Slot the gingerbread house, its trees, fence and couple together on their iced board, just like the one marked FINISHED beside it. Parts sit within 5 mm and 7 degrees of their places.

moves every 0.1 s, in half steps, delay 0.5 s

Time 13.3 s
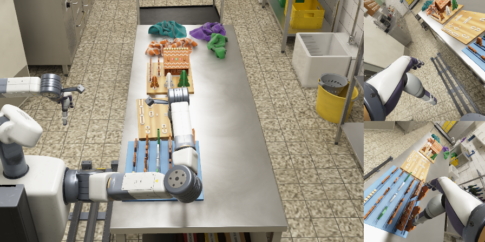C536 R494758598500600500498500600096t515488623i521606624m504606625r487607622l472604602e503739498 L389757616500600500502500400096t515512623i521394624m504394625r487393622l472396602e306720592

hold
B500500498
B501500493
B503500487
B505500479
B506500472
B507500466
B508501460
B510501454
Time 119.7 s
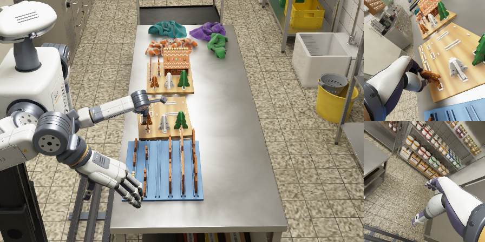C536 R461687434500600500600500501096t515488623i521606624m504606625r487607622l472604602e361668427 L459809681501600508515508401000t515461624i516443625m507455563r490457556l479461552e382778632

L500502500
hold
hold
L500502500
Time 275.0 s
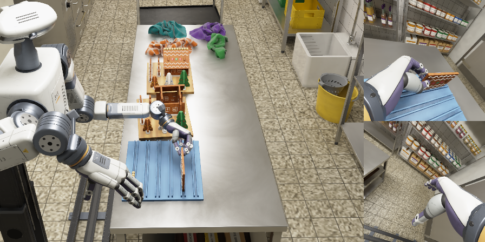C536 R461687434500600500600500501096t515488623i521606624m504606625r487607622l472604602e361669427 L503801612503557418400499496003t515464624i523446625m506446624r490460560l479460555e396773648

L473454564480466512500
L471458568482466512500
L470464572482466512500r499499499
L469472574483468511500
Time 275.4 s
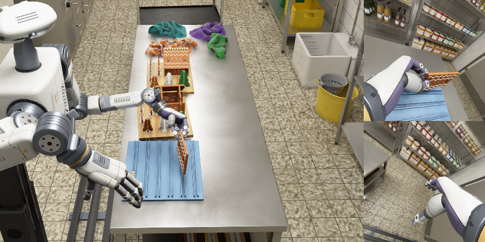C536 R461687434500600500600500501096t515488623i521606624m504606625r487607622l472604602e361669427 L500785619515550415403492478003t515464624i523446625m506446624r490459557l478459552e389772652

L470478576483468511500
L470482576482466512500
L469486578482466512500
L470492576483468511500
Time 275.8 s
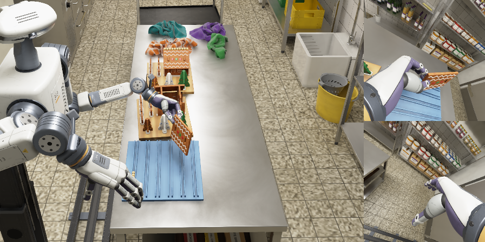C536 R461687434500600500600500501096t515488623i521606624m504606625r487607622l472604602e361669427 L495775633532541415412480457003t515464624i523446625m506446624r490458557l478458552e379772653

L471496579483466511500
L471500579483466511500
L472504577483466511500
L474510578482466512500
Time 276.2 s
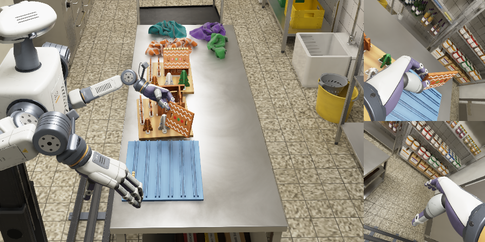C536 R461687434500600500600500501096t515488623i521606624m504606625r487607622l472604602e361669427 L489770649549535420427467440003t515464624i523446625m506446624r490458556l478458551e371771652

L474514578482466512500
L476518579482466512500
L477524577483466511500t500484494m500505498r500499500l500500499
L479528576483466511500
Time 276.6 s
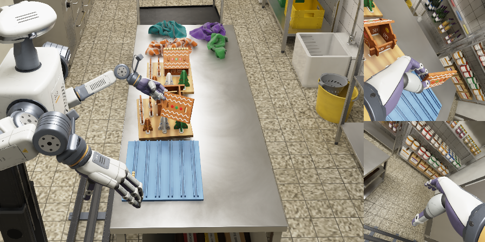C536 R461687434500600500600500501096t515488623i521606624m504606625r487607622l472604602e361669427 L483769666565530430446454430003t515464624i523446625m506447624r490458556l478458551e366770651

L481532572483468511500
L481538572484468513500
L482544573484466513500
L486548570486470509500
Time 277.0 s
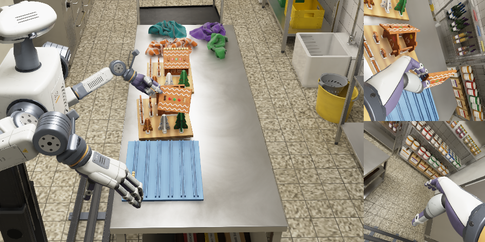C536 R461687434500600500600500501096t515488623i521606624m504606625r487607622l472604602e361669427 L478772683578528444469440426003t515464624i523446625m506447624r490458556l478458551e365770650

L489552567491480507500
L493550557497488503500
L495540541
L497526525500498500500
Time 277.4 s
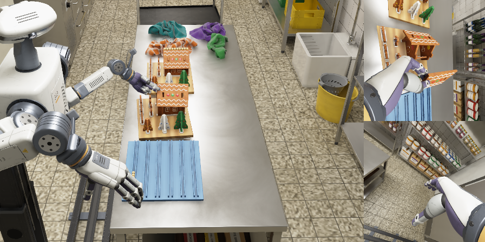C536 R461687434500600500600500501096t515488623i521606624m504606625r487607622l472604602e361669427 L474781701588530463495429430003t515464624i523446625m507446624r490457556l478458551e368771650

L498510512
hold
L500498500500500500500
hold
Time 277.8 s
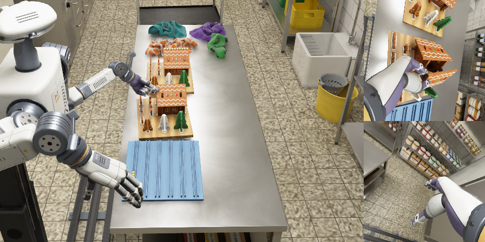C536 R461687434500600500600500501096t515488623i521606624m504606625r487607622l472604602e361669427 L472791713591531471504425434003t515464624i523446625m507446624r490457556l478458551e371771652

Ll501501502
hold
hold
Lr500500499l501501501
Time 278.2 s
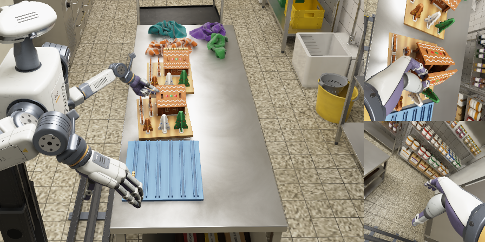C536 R461687434500600500600500501096t515488623i521606624m504606625r487607622l472604602e361669427 L472793715591531471504425434003t515464624i523446625m507446624r490457556l478458551e372770653

hold
Ll501501501
hold
hold
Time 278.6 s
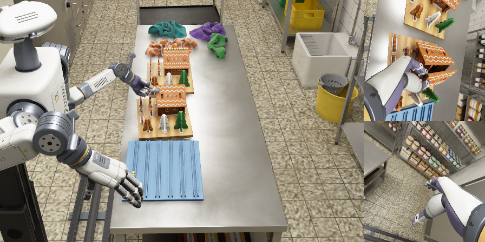C536 R461687434500600500600500501096t515488623i521606624m504606625r487607622l472604602e361669427 L472793715590531471504425434003t515464624i523446625m507446624r490457556l478459552e372770653

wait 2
L499502502501502496500
L500506504505506493500
L500508506505506491500
L499506508505506493500
L498508510
L498508512
L499508508501500498500
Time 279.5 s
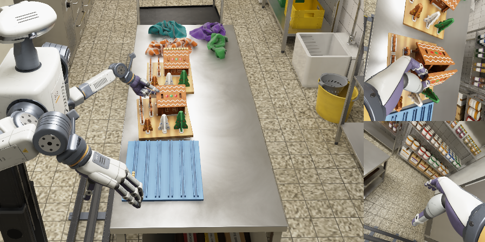C536 R461687434500600500600500501096t515488623i521606624m504606625r487607622l472604602e361669427 L472793715591530470502426433003t515464624i523446625m507446624r490457556l479461553e372770653

L500508506
hold
hold
hold
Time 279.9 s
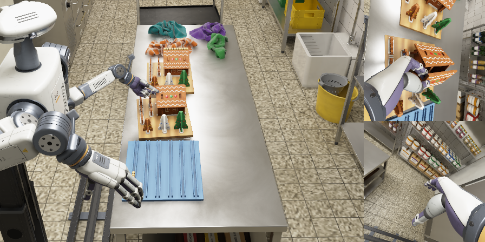C536 R461687434500600500600500501096t515488623i521606624m504606625r487607622l472604602e361669427 L472795717590528468497428431003t515464624i523446625m507446624r490457556l479461553e371770653

L499504504
L499508508500498500500
L498508510
L499508508
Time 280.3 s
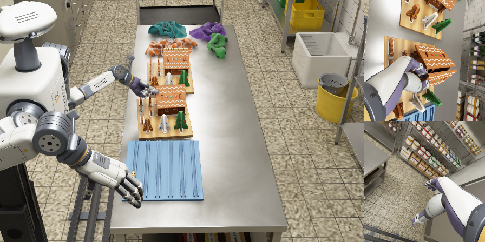C536 R461687434500600500600500501096t515488623i521606624m504606625r487607622l472604602e361669427 L472796718591527468497428431003t515464624i523446625m507446624r490457556l479461553e372770654

hold
hold
hold
Lt500492498i499504499m500503499l500501501
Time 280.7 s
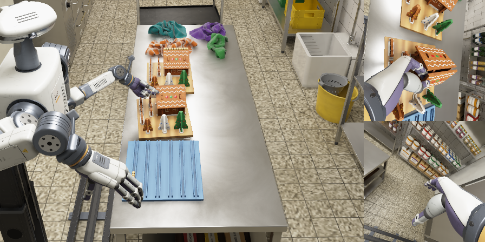C536 R461687434500600500600500501096t515488623i521606624m504606625r487607622l472604602e361669427 L472797719591527468497428431003t515464624i523446625m507446624r490457556l479461553e372770654

Lt500501500i500501500m500501500l500500501
Lt500502500i500498500m500498500l500499500
Lt500504500i500496500m500496500l500499500
Lt500506500i500490500m500490500r500501502l501500501
Lt500505500m500491500r500503504l501501503
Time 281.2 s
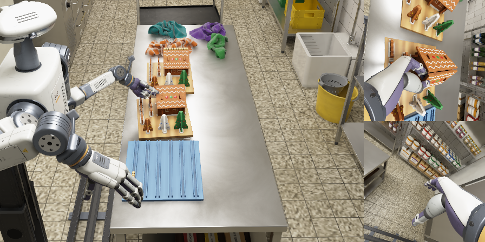C536 R461687434500600500600500501096t515488623i521606624m504606625r487607622l472604602e361669427 L472798720591527468497428431003t515464624i523446625m507446624r490457556l479461553e373770654

Lt500502500r500501505l501502503
Li501498500m500498501r500501503l501501503
L490498503r500500502
L475494510r500500502
L459488516r500500502l500500501
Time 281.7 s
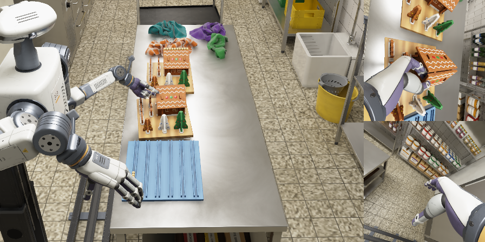C536 R461687434500600500600500501096t515488623i521606624m504606625r487607622l472604602e361669427 L472798720591527468497428431013t515469624i523441625m507441625r490457556l478460553e373770654

L448484518r500500502l500500501
L445482519r500500502
L450484517r500500502l500499501
L467490513r500500502
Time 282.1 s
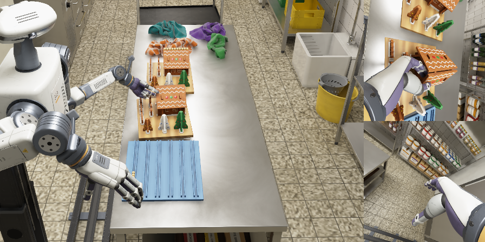C536 R461687434500600500600500501096t515488623i521606624m504606625r487607622l472604602e361669427 L471798720591527468497428431021t515471624i524435625m507435625r490459561l479462557e372770654

Ll500499501
L497500501r500501501
hold
hold
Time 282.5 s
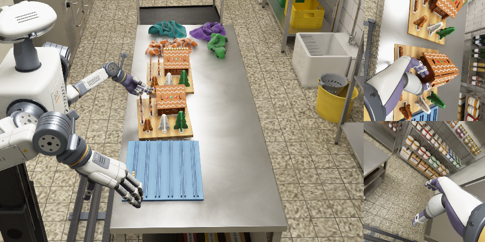C536 R461687434500600500600500501096t515488623i521606624m504606625r487607622l472604602e361669427 L461795724591527469498428431021t515471624i524435625m507435626r490459563l479462558e366768655

Lt500501501i500498501m499500499
Lt500510502i499488503m499507494
Lt500524502i496474502m498519477
Lt500533499i493467498m500520462
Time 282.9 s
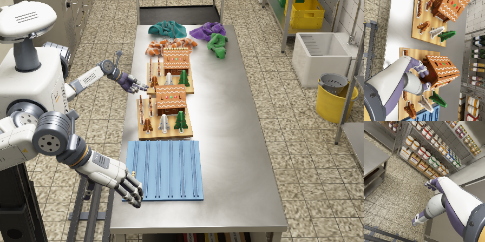C536 R461687434500600500600500501096t515488623i521606624m504606625r487607622l472604602e361669427 L457794725591527468497428431021t515471624i524435625m507435626r490459565l478461559e364767655

Lt500531497i493472496m499511464
Li496484496m500501475
Li497494498m501501490
Lm501501494
hold
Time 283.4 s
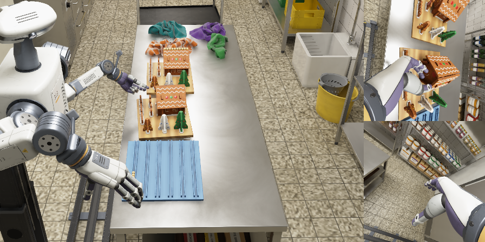C536 R461687434500600500600500501096t515488623i521606624m504606625r487607622l472604602e361669427 L457794725591527468497428431039t515487627i522416628m506450609r490460566l478461559e364767655

Lm500499497
L491496496t500485501i500512502
L472490489t500483500
L459484467t500486497i500513500
